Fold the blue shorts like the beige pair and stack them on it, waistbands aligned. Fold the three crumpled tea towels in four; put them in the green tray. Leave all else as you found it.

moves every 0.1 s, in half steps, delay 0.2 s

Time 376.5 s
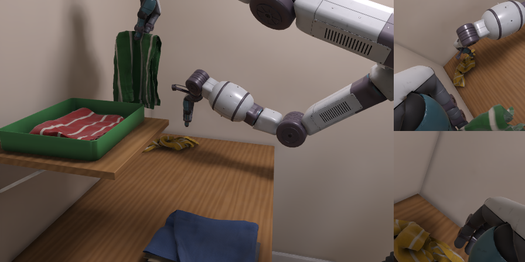C518 R493618643490599505497495600045t521525654i530591655m506591655e600601570 L455515537471593476478469408000t521457654i529438655m507438654e551485469

hold
hold
hold
hold
hold
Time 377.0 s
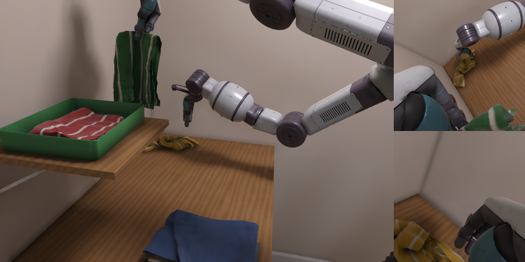C518 R493619643490599505497495600045t521525654i530591655m506591655e601601570 L455515537471593476478469408000t521457654i529438655m507438654e551485469

hold
hold
hold
hold
hold
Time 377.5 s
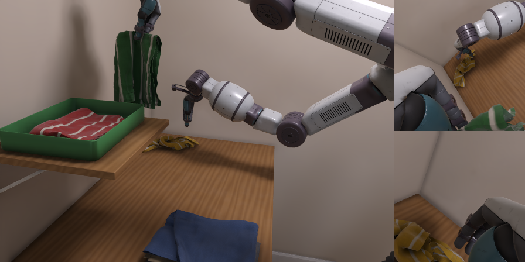C518 R493619643490599505497495600045t521525654i530591655m506591655e601601570 L455515537471593476478469408000t521457654i529438655m507438654e551485469

hold
hold
hold
L497500495
L495500491502500500500
L492502487
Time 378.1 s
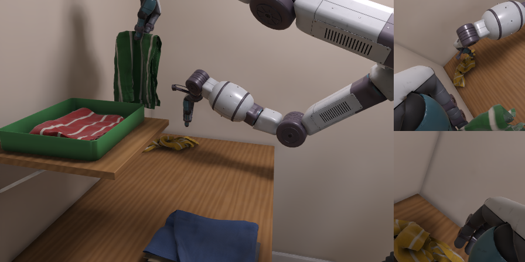C518 R493619643490599505497495600045t521525654i530591655m506591655e601601570 L455515537471593476478469408000t521457654i529438655m507438654e551485469

L489498480504498503500e481474446
L489502480e483486446
L486496475506500503500
L486500475506500503500
L483500471506500503500e483494446
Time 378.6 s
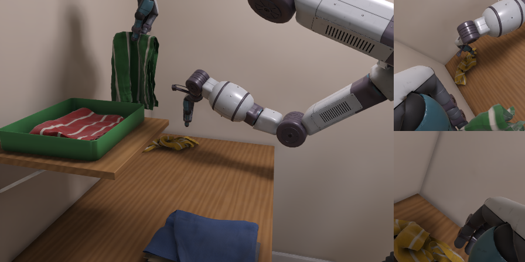C518 R493619643490599505497495600045t521525654i530591655m506591655e601601570 L453515533470593477479470407000t521457654i529438655m507438654e547480459

L481500466506500503500e481502446
L480500464506500503500e483502446
L478500460508500503500
L477500458508500503500
L475498455508498503500
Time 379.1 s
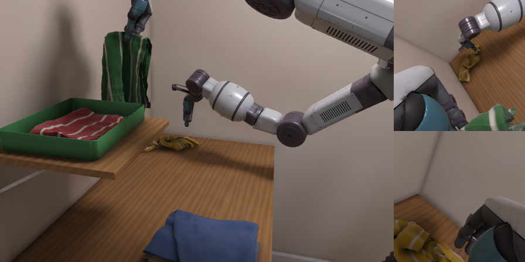C518 R493619644490599505497495600045t521525654i530591655m506591655e601601570 L449515526467593481480474405000t521457654i529438655m507438654e543479445

L477500458508498503500
L477502458508500503500
L477502456508500501500
L479506454509500497500
L481508454509498497500
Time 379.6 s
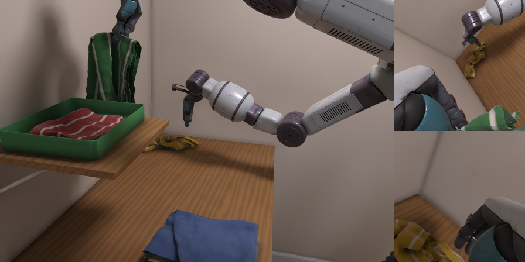C518 R493618643490599505497495600045t521525654i530591655m506591655e601601570 L442515515464593487482480404000t521457654i529438655m507438654e539479431

L482510452509498497500
L482510450508498499500
L486512453508500499500
L486512453509500497500
L486512453509500497500
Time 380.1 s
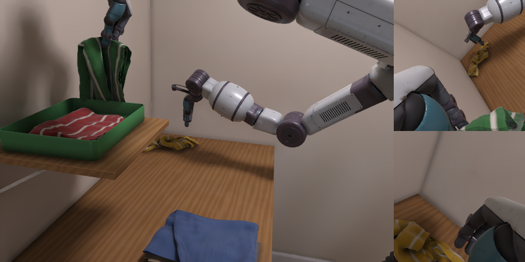C518 R493619643490599505497495600045t521525654i530591655m506591655e601601570 L438517504466594494482487402000t521457654i529438655m507438654e537481419

L486514453509498497500
L487516455511500498500
L490520454513500496500
L490520454515500496500
L490522454515500496500
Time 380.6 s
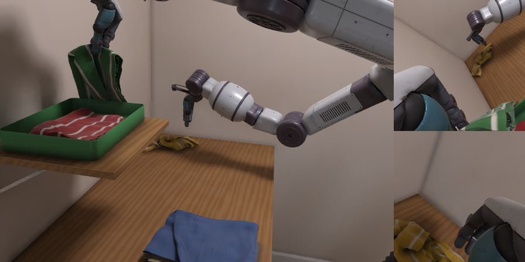C518 R493619644490599505497495600045t521525654i530591655m506591655e601601570 L433521490467595502483496402000t521457654i529438655m507438654e536485407

L492524454513500496500
L492526454513500496500
L491526456513500496500
L493528458513500496500
L493526458515500496500
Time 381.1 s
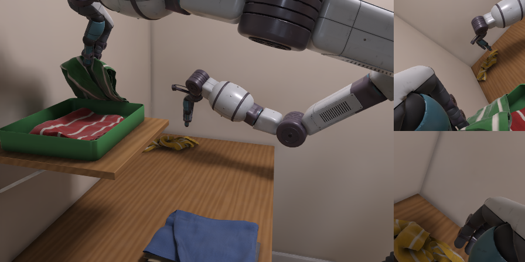C518 R493618643490599505497495600045t521525654i530591655m506591655e601601570 L431527478470595514483509402000t521457654i529438655m507438654e535493394

L491528458515502496500
L491528456513500496500
L493530458513500496500
L493530460513500496500
L493532460513500496500
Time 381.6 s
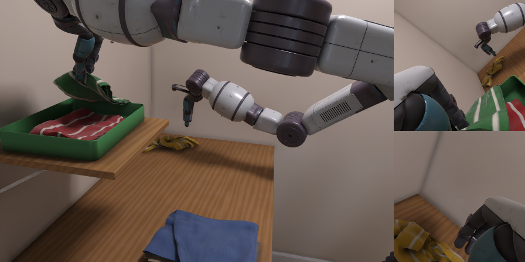C518 R493618643490599505497495600045t521525654i530591655m506591655e601601570 L429533469473593524483520404000t521457654i529438655m507438654e535502384

L492532462513502496500
L492534462511502496500e504526487
L492534462511500496500
L494532464511500498500
L495534469511500498500
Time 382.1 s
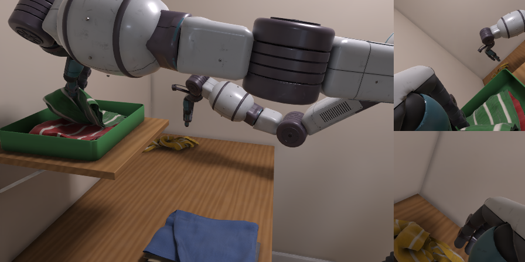C518 R493618643490599505497495600045t521525654i530591655m506591655e601601570 L427542458477590536483533407000t521457654i529438655m507438654e535510378

L495534471509500497500
L494530473507500497500
L494526477507500497500
L495524481507500497500
L497522483506500499500
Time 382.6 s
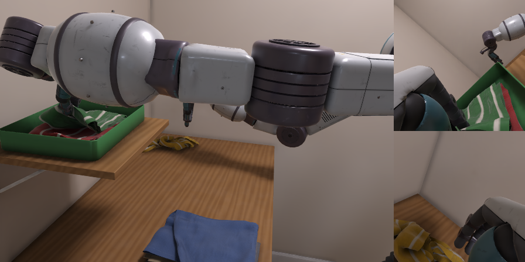C518 R493618643490599505497495600045t521525654i530591655m506591655e601601570 L426551449479587544484541410000t521457654i529438655m507438654e536518375

L496518485504500499500
L498516486504500499500
L500514490
L499510492
hold
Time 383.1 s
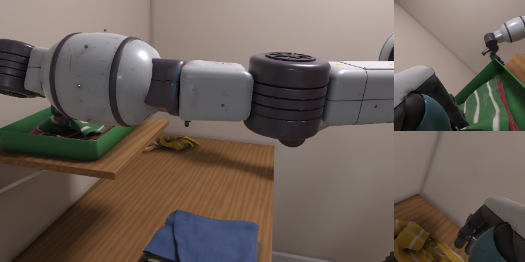C518 R493618643490599505497495600045t521525654i530591655m506591655e601601570 L425556445480586548485546412000t521457654i529438655m507438654e536522376

hold
L500500500
hold
L500500500502500500500t502481494i499513495m500505498
Lt502486496i500506498m499500499
Lt501497498i501493500m499490500
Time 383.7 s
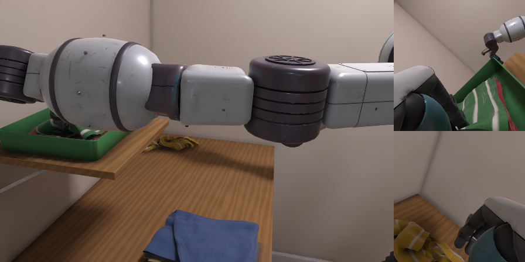C518 R493619643490599505497495600045t521525654i530591655m506591655e601601570 L425558444480585549485546413000t521457654i529438655m507438654e536523375

Lt501505500i501484500m500486500
Lt501507500i500489499m500485501
Li500487500
Lt500503500i500494500m500496500
Li500497500
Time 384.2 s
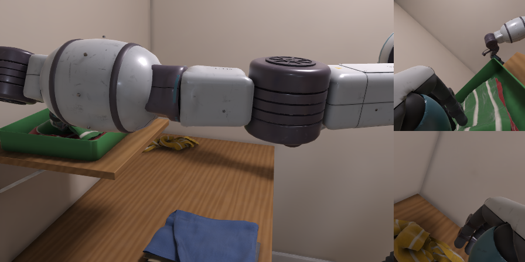C518 R493618643490599505497495600045t521525654i530591655m506591655e601601570 L425557444480585549485547413015t522460653i530426654m506424654e536523375

hold
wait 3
L498500500
L497498495
L498494489
L497488481
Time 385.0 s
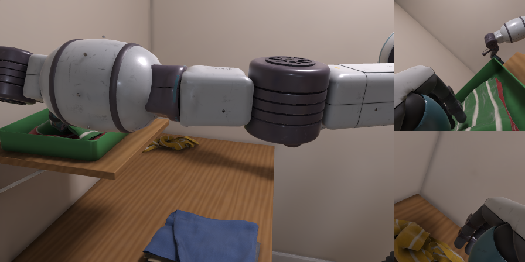C518 R493618643490599505497495600045t521525654i530591655m506591655e601601570 L425557444480585549485547413022t522463653i530421654m506420654e536523375

L494482477
L492476476
L491472478
L495470481
L498470486
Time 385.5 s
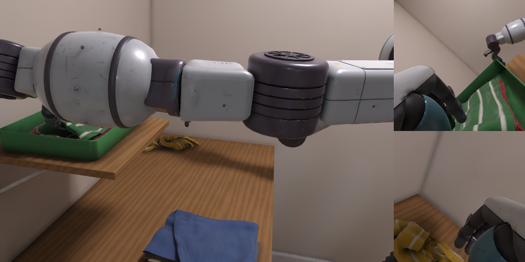C518 R493618643490599505497494600045t521525654i530591655m506591655e601601570 L423553439480585549485547413022t522463653i530421654m506420654e535522377

L504470489
L508470491
L512470492
L515472492
L518472491
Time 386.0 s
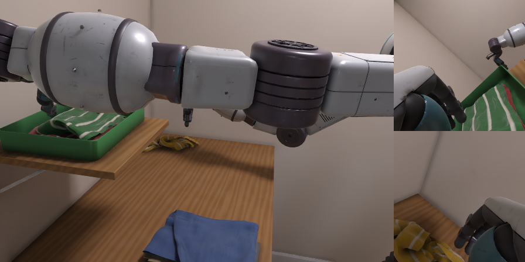C518 R493619643490599505497495600045t521525654i530591655m506591655e601601570 L424545435480585549485547413022t522463653i530421654m506420654e535518376

L520474491
L515478492
L511486496
L506494499
hold
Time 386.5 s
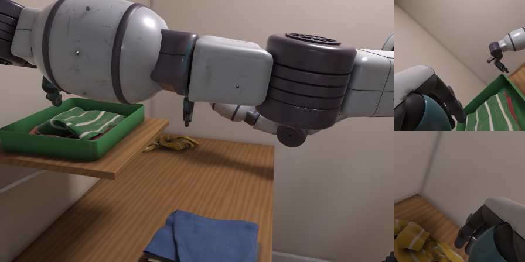C518 R493618643490599505497495600045t521525654i530591655m506591655e601601570 L428538433480585549485547413022t522463653i530421654m506420654e539515368

hold
hold
L497506508494502501500t500499500i500501500m500501500
L491512517489500502500t500495500i500504500m500504500
L485518528485500504500m500504500
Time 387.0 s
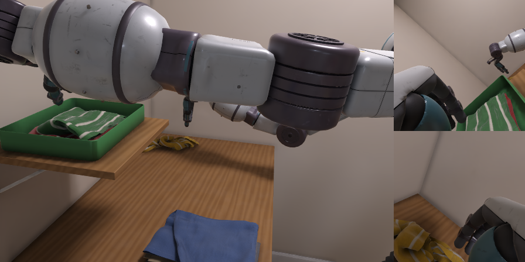C518 R493619643490599505497495600045t521525654i530591655m506591655e601601570 L429538433480585549485547413022t522463653i530421654m506420654e539515366

L483526530481500503500t500496500i500504500m500505500
L482530534479500505500t500496500i500504500m500505500
L483532530479500507500t500496500i500504500m500505500
L485534530481500507500t500496500i500505500m500504500
L485536528481498507500t500498500i500501500m500501500
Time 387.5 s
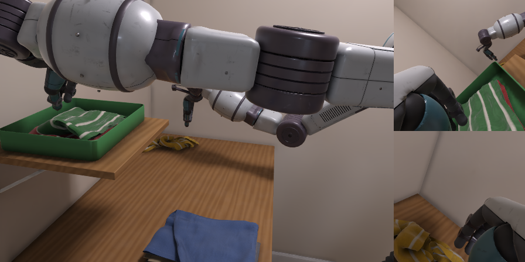C518 R493619644490599505497495600045t521525654i530591655m506591655e601601570 L424545440478591535483532407010t522457653i530427654m506427654e536512375

L486534522483498505500t500493498i500505498m500502499
L489524516487500504500t499500500i500501500m500499500
L494514509493500503500t500496498i500503499m500502499
Lt501492497i500506498m500503499
Lt501488496i500508497m500505498
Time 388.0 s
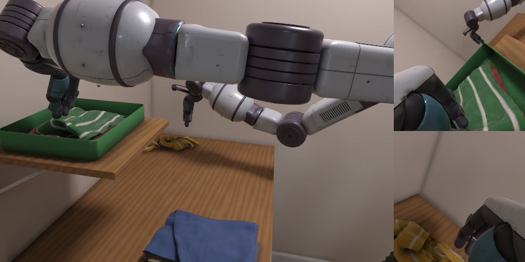C518 R493619644490599505497495600045t521525654i530591655m506591655e601601570 L421553446473594522482518403001t522452652i530431654m506430654e534512383

Lt501490497
hold
Lt500507502i500496501m500496502
L500504502i500497501
L498508500t500506502
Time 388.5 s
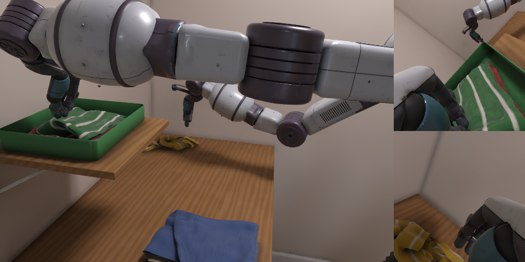C518 R493618643490599505497494600045t521525654i530591655m506591655e601601570 L421553445473594522482517403000t522447651i530433653m506434652e534512383

L498510498
L500510498
L500510500
L500512500
L498512500
